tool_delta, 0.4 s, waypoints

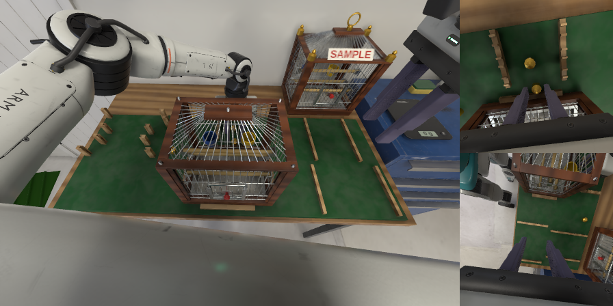R 295 247 224, 0 100 0, 3 0 100, 48. L 19 502 392, 0 99 -12, 100 0 -2, 38. Base. Head 7 57. Camera 1350, 0 84 54, 100 0 0

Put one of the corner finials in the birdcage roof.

R500500500500500500500 L500500516500500501478 B500500500 E500500
